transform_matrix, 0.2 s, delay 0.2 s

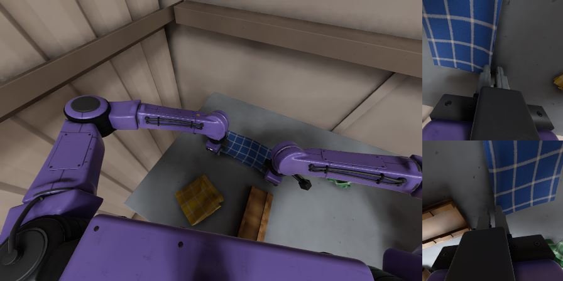R 368 -183 23, 13 -5 -99, 91 -38 14, 14. L 458 32 23, 13 -5 -99, -91 38 -14, 14. Base. Head 9 56. Camera 121 11 600, 55 8 -83, 15 -99 0
right matrix: 0.385 0.914 0.127 0.368 0.923 -0.381 -0.053 -0.183 0.000 0.137 -0.991 0.023; gripper: 0.014
left matrix: -0.384 -0.914 0.128 0.458 -0.923 0.381 -0.051 0.032 -0.002 -0.138 -0.990 0.023; gripper: 0.014
base: 0.000 0.000 0.000
head: 0.151 0.978

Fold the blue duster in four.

right matrix: 0.369 0.929 0.003 0.368 0.929 -0.369 0.001 -0.182 0.002 0.003 -1.000 0.058
left matrix: -0.369 -0.929 0.004 0.454 -0.929 0.369 0.002 0.032 -0.003 -0.003 -1.000 0.059
head: 0.151 0.976
